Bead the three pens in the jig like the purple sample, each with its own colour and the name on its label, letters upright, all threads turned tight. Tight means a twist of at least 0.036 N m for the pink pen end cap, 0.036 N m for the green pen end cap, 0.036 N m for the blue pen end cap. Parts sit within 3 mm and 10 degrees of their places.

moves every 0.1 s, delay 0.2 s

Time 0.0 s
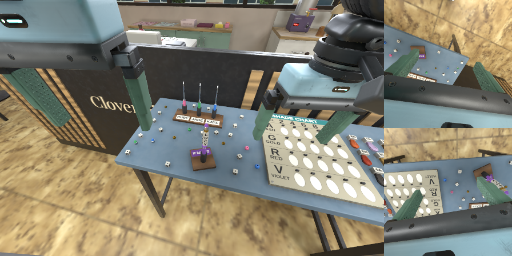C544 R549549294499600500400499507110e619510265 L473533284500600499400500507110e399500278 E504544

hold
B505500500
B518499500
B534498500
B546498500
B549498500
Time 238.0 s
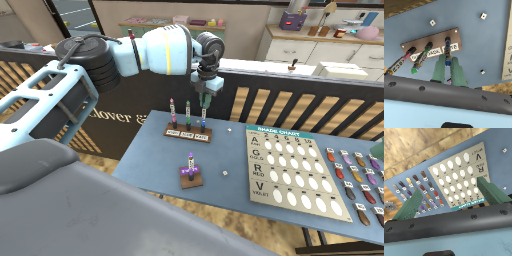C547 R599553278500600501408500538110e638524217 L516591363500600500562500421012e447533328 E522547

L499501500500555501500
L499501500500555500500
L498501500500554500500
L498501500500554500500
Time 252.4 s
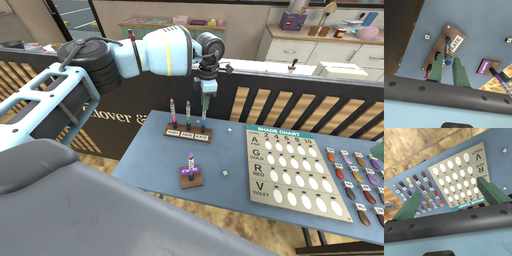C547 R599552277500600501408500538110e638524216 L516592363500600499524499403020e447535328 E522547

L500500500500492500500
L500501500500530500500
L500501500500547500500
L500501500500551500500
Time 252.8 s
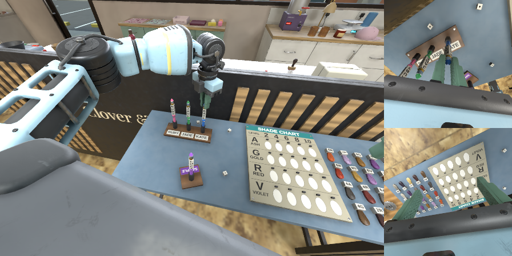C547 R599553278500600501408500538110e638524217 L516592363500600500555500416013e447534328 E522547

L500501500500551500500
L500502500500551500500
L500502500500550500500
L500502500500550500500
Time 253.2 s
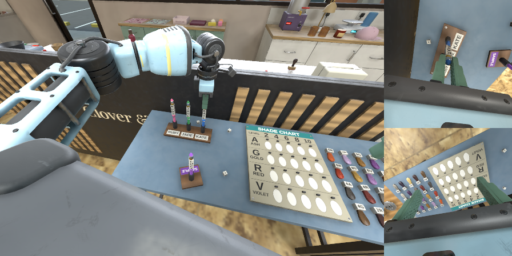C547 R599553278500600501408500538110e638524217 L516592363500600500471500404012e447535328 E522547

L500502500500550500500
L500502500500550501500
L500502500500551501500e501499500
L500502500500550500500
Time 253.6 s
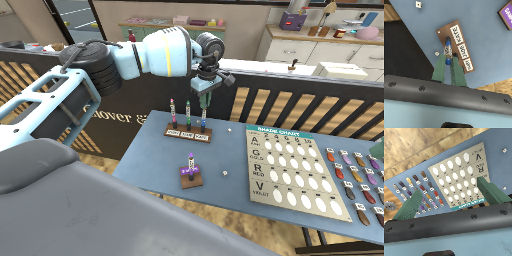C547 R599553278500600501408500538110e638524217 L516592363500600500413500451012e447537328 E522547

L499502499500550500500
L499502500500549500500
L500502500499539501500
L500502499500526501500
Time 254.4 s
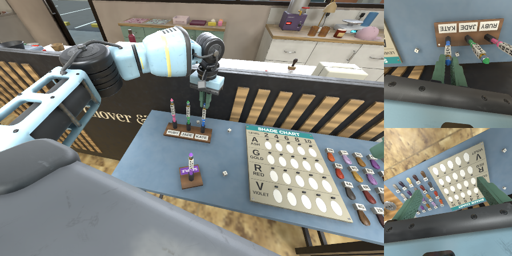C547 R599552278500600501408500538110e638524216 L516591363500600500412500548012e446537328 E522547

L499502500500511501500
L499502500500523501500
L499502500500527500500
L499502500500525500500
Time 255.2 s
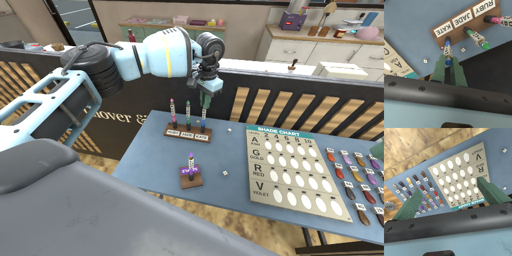C547 R599552278500600501408500538110e638524217 L516591363500600500439500579012e447537328 E522547

L500500500500500500500
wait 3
L500501500499479500508
L499501500499459500500
L499501500500452500500
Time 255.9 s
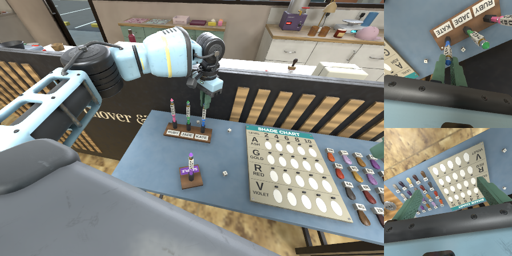C547 R599552278500600501408500538110e638524216 L516591363500600500439500580012e447537328 E522547

L500500500500452500500
L500500500500452500500
L500500500500459500489
L500500500500494500500
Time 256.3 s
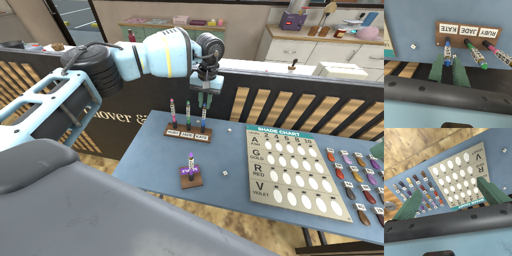C547 R599552278500600501408500538110e638524216 L516592363500600500403500525020e447538328 E522547

L500501500500529500500
L500501500500527500500
L499501500500511500500
hold
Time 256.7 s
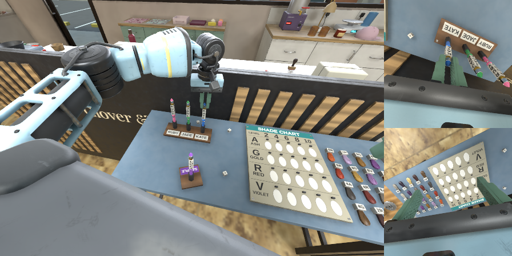C547 R599552278500600501408500538110e638524217 L516592363500600500402500518013e447538328 E522547

hold
L500501500500512500500
L500501500500523500500
L499500500500517500500
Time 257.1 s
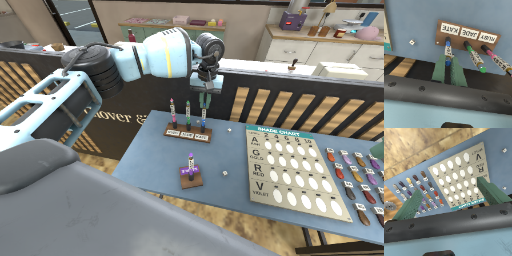C547 R599552278500600501408500538110e638524217 L516592363500600500402500522012e447538328 E522547

hold
hold
L500500500500512500500
L500500500500523500500
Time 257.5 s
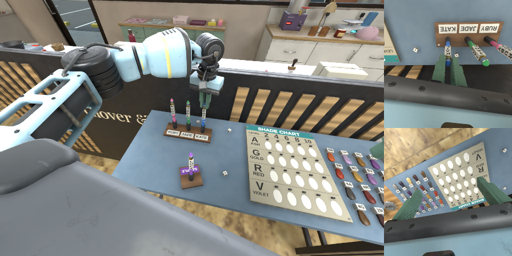C547 R599553278500600501408500538110e638524216 L516592363500600500410500543012e446538328 E522547

L500500500500517500500
hold
hold
L500500500500500500519
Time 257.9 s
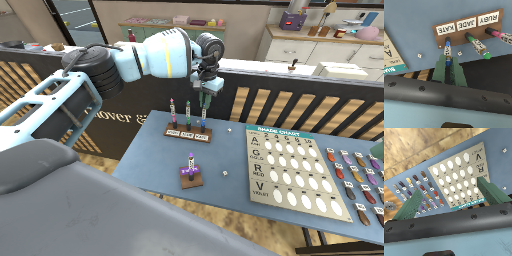C547 R599552278500600501408500538110e638524216 L516592363500600500422500562012e446538328 E522547

hold
hold
hold
hold
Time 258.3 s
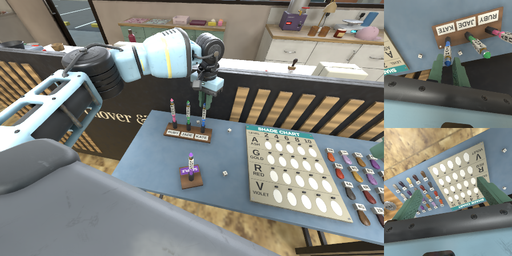C547 R599552278500600501408500538110e638524216 L516592363500600500422500563027e447538328 E522547

hold
L500488500e501490499
L498475499
L489465494
L478465488500500501520
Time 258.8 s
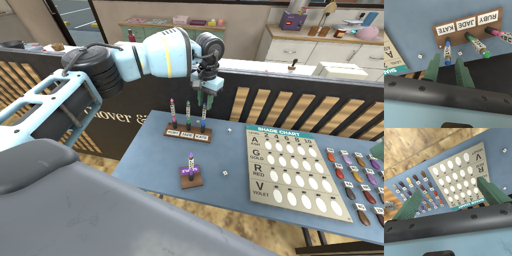C547 R599553278500600501408500538110e638524216 L516590363500600499422500562031e447537328 E522547

L466469482
L459479478500500500535
L458486477
L460488478499500500516
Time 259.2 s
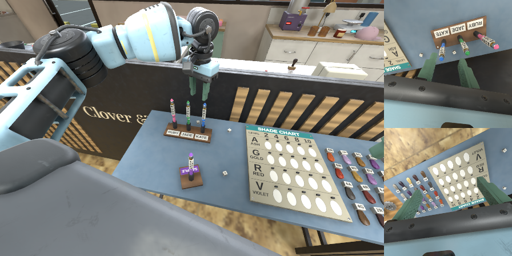C547 R599553278500600501408500538110e638524217 L507576358500600500422499562050e436530327 E522547

L469490483
L479492488
L490496494
hold
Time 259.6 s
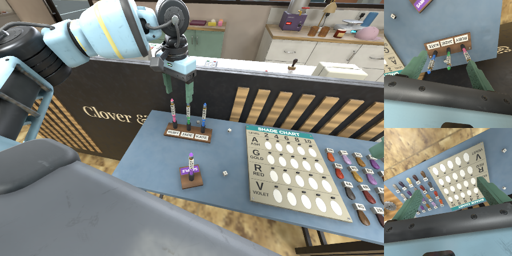C547 R599553278500600501408500538110e638524217 L489569349500600500422500562080e417529323 E522547

hold
hold
hold
hold
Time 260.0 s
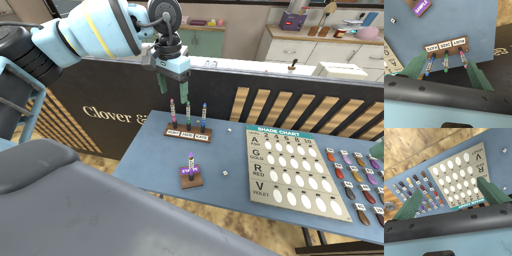C547 R599553278500600501408500538110e638524217 L488569348500600500422500562080e416529323 E522547

hold
hold
hold
hold
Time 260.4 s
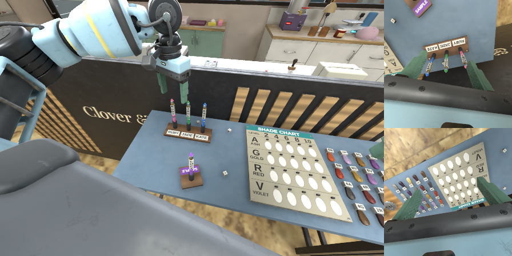C547 R599553278500600501408500538110e638524217 L488569348500600500422500562080e416529323 E522547

hold
hold
hold
hold
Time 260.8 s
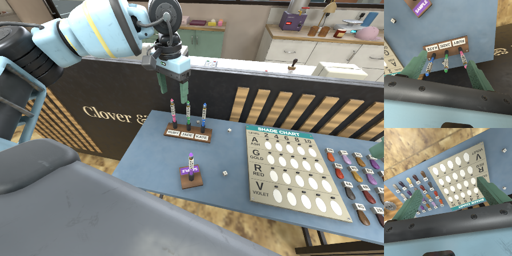C547 R599553278500600501408500538110e638524217 L488569348500600500422500562080e416529323 E522547

done
